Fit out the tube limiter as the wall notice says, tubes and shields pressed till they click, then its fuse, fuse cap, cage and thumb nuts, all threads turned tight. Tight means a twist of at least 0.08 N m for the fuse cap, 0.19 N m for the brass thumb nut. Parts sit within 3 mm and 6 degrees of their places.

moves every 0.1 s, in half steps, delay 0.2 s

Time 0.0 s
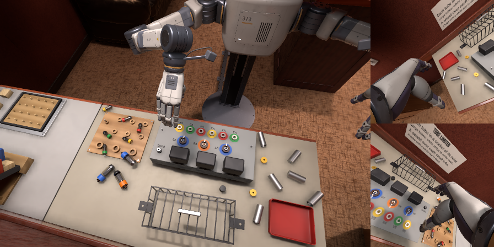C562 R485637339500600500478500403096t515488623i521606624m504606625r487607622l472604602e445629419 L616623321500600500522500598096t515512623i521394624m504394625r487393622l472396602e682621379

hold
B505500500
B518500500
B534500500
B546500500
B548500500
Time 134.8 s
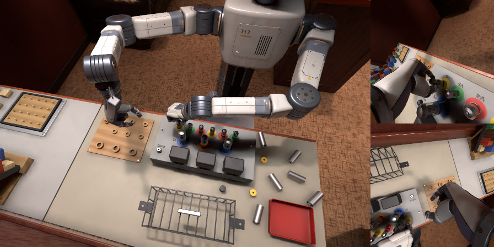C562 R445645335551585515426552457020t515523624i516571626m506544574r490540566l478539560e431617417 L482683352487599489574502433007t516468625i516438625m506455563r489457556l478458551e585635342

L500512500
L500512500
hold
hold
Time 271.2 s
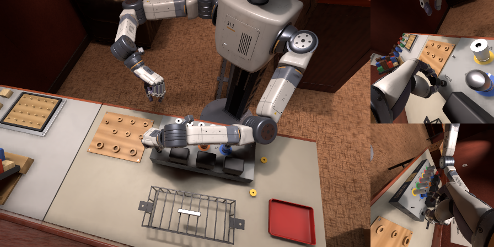C562 R459661368496586448597491478012t515527625i515566625m507543574r490541566l479539559e431634474 L460683324489598485579499439016t515469624i524437625m507439625r490457556l478458551e558660330

L501500498504500499500
L499500496509502499500
L499504496
L499510497504500499500
L500518500
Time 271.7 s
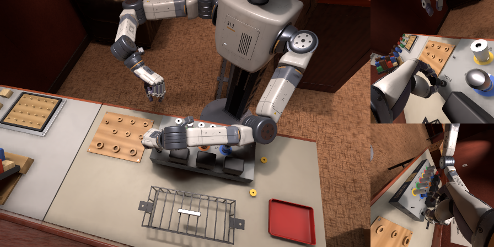C562 R460661368496586448597492478012t515527625i515566625m507543574r490541566l479539559e431634474 L460683324490599489579501438016t515469624i524437625m507439625r490457556l478458551e557660330

L500522500
L500520500
L500516500
hold
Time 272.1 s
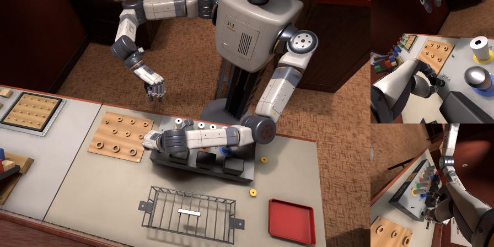C562 R460661368496586448597492478012t515527625i515566625m507543574r490541566l479539559e431634474 L460687324490599490579502439016t515469624i524437625m507439625r490457556l478458551e557661331

hold
hold
hold
hold
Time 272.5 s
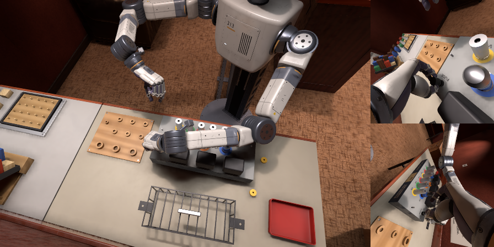C562 R460661368496586448597492478012t515527625i515566625m507543574r490541566l479539559e431634474 L460687324490599490579502439016t515469624i524437625m507439625r490457556l478458551e558662331

L501482498
L501464498
L501464498
L500482500
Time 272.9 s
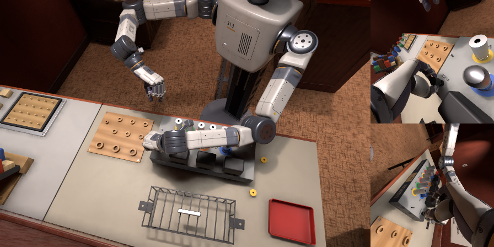C562 R459661368496586448597491478012t515527625i515566625m507543574r490541566l479539559e431634474 L460685324490599490579502439016t515469624i524437625m507439625r490457556l478458551e557660330

hold
hold
L500500500
hold
Lt502490498i498507498
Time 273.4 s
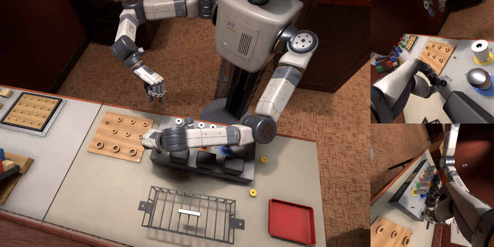C562 R459661368496586448597491478012t515527625i515566625m507543574r490541566l479539559e431634474 L460682324490599490579502439016t515469624i524437625m507439625r490457556l478458551e557659330

hold
hold
L500502500
L500504500503500499500
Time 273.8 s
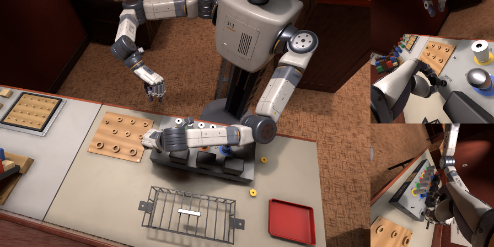C562 R459661368496586448597491478012t515527625i515566625m507543574r490541566l479539559e431634474 L460682324490599490579502439016t516469625i524437625m507439625r490457556l478458551e557659330

L500508500
L500512500
L500518500
L500522500
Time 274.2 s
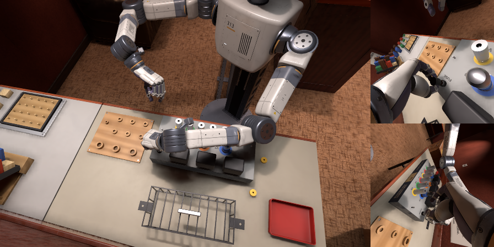C562 R459661368496586448597491478012t515527625i515566625m507543574r490541566l479539559e431634474 L460684324490599491579502439016t516469625i524437625m507439625r490457556l478458551e557660330

L500522500
L500516500
L500508500
hold
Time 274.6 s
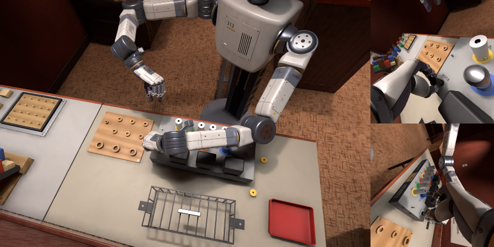C562 R459661368496586448597491478012t515527625i515566625m507543574r490541566l479539559e431634474 L460687324490599491579502439016t516469625i524437625m507439625r490457556l478458551e557662331

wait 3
L500504500499500502500
L502508501499502504500
L502508501499514504500t501490497m499503499
L502504501499528502500
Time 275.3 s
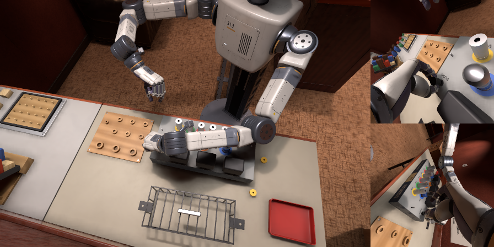C562 R459661368496586448597491478012t515527625i515566625m507543574r490541566l479539559e431634474 L460688324490599491579502439016t516469625i524437625m507439625r490457556l478458551e558662331

L500502500500538500500
R498500499 L500502500501540498500
L501502498501542498500
L501502498500540500500
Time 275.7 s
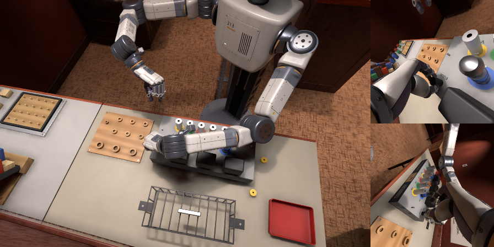C562 R460661368496586448597492478012t515527625i515566625m507543574r490541566l479539559e431634474 L460688324487599492567503426016t515469624i523437625m506439625r490457556l478458551e554659332

L501504498498540499500
L501502498498536499500
L501502498500526500500
hold
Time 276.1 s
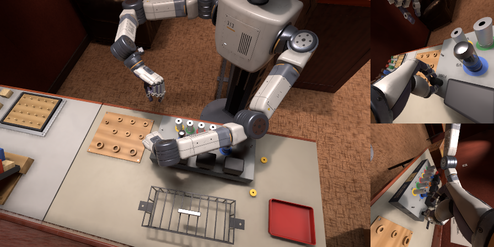C562 R459661368496586448597492478012t515527625i515566625m507543574r490541566l479539559e431634474 L460688324486599496545503411016t515469624i523436625m506439625r490457556l478458551e547653335

hold
hold
hold
Lt500493499i500506499m500502500
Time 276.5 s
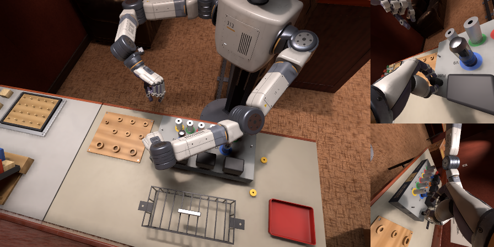C562 R459661368496586448597492478012t515527625i515566625m507543574r490541566l479539559e431634474 L460688324485599497537503407016t515469624i523436625m506439625r490457556l478458551e545651335

Lt500498500i500502500m500501500
Lt500501500i500499500m500499500
Lt500503500i499497500m500497500
Lt501505500i499495500m500495500
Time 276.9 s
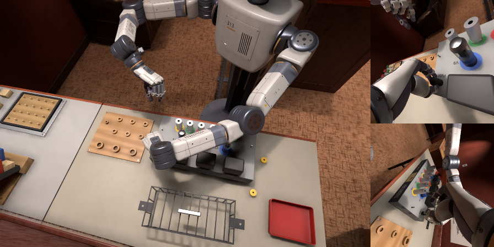C562 R459661368496586448597492478012t515527625i515566625m507543574r490541566l479539559e431634474 L460688324485599497537503407018t515470625i524436626m506438625r490457556l478458551e545651335

Lt501509500i500491500m500489500r500502503l501502502
Lt500506500i500494500m500492500r500501503l500501502
Lr500502506l500502505
Li500500499m501499500r500501504l500501504
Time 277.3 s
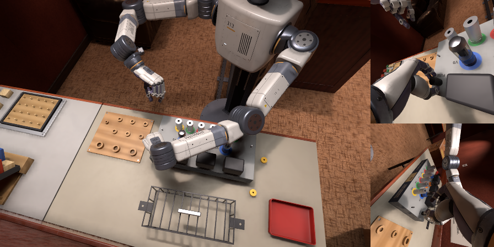C562 R459661368496586448597491478012t515527625i515566625m507543574r490541566l479539559e431634474 L461689324485599497537503407035t515478625i523427626m506428625r490458558l478459553e545651335

hold
L497498501500496500500r500500502l501500502
L498494506500480500500r500500502
L497490509500466500500r500500502l500500502
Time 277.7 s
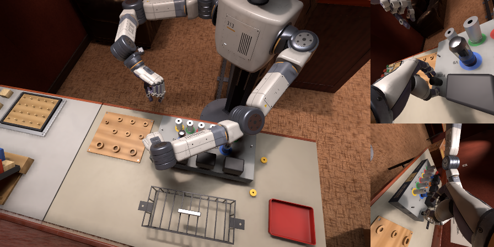C562 R459661368496586448597491478012t515527625i515566625m507543574r490541566l479539559e431634474 L460689324485599497538503408036t515478625i523427625m507427625r490459563l478461557e545651335

L493492514500470500500r500500502l500500502e526524486
L484494515e503502497
L476500514r500501501
L472500513
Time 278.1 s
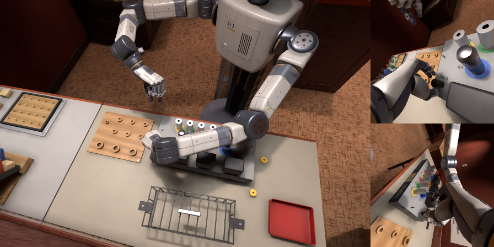C562 R460661368496586448597492478012t515527625i515566625m507543574r490541566l479539559e431634474 L459687326486599494553502415037t515480625i523427625m507427625r490459565l478461559e549655333

L472500518r500500501
L477498521t500494499
L488500527t502492499
L497498531t504491499
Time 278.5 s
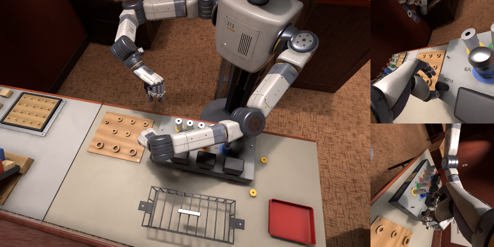C562 R459661368496586449597492478012t515527625i515566625m507543574r490541566l479539559e431634474 L454687328486599494553503415042t512485625i523427625m507427625r490460566l478461560e545653336

L508500531t506491499
L520500522t508493500
L528502510t507498500
L528502500t505501501
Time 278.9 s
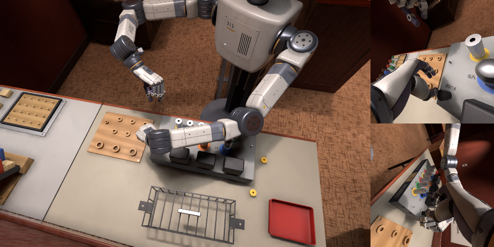C562 R459661368496586448597491478012t515527625i515566625m507543574r490541566l479539559e431634474 L455687333486599494553503415031t514473623i523427625m507427625r490460566l478461560e547656336

L523502489t503503501
L517502483t501505501
L511502476t499506501
L503502474t497508501
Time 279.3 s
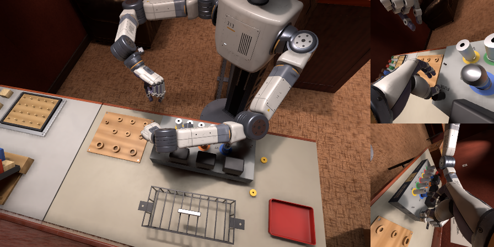C562 R459661368496586448597491478012t515527625i515566625m507543574r490541566l479539559e431634474 L459687332486599494553503415029t520472624i523427625m507427625r490460566l478461560e551658333

L491502471t494509501
L481502476t492510501
L472502483t489509500
L469500497t488502500
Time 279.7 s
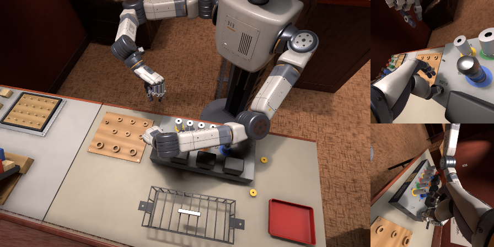C562 R460661368496586448597492478012t515527625i515566625m507543574r490541566l479539559e431634474 L459687328487599495553503415039t523481625i523427625m507427625r490460566l478461560e550656334

L472500511t492497499
L480498520t496495499
L489500524t499495499
L497500526t502494500
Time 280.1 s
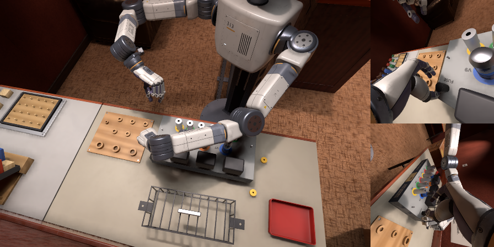C562 R459661368496586448597491478012t515527625i515566625m507543574r490541566l479539559e431634474 L454688329486599495553503415042t509484624i523427625m507427625r490460566l478461560e545654336

L508500524t505494500
L518500521t507494501
L526502510t509496501
L530504500t509500501
